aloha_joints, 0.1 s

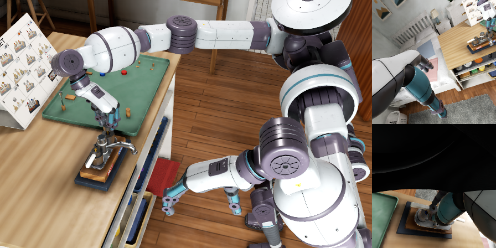R joints 126 -9 -88 36 127 -105 -104, 778 210 991, 0 0 -100, -91 42 0, 10, tips 22 37 153, 23 78 155, 9 55 79. L joints 15 78 72 104 87 -108 3, 451 680 1228, 1 0 -100, -100 0 -1, 119, tips 21 14 152, 30 -130 154, 6 -130 154. Torso joints 350. Camera 506 1171 1927, 0 -73 -68, -100 -6 6
[0.265, 1.364, 1.258, 1.817, 1.525, -1.878, 0.054, 1.00, 0.021, 0.014, 0.152, 0.030, -0.130, 0.154, 0.006, -0.130, 0.154, 2.204, -0.153, -1.532, 0.624, 2.208, -1.837, -1.817, 0.08, 0.022, 0.037, 0.153, 0.023, 0.078, 0.155, 0.009, 0.055, 0.079, 0.350]

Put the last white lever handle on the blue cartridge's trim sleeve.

[0.265, 1.364, 1.258, 1.818, 1.526, -1.879, 0.055, 1.00, 0.021, 0.014, 0.152, 0.030, -0.130, 0.154, 0.006, -0.130, 0.154, 2.202, -0.132, -1.530, 0.664, 2.205, -1.811, -1.790, 0.00, 0.025, 0.052, 0.149, 0.025, 0.061, 0.150, 0.009, 0.056, 0.079, 0.350]
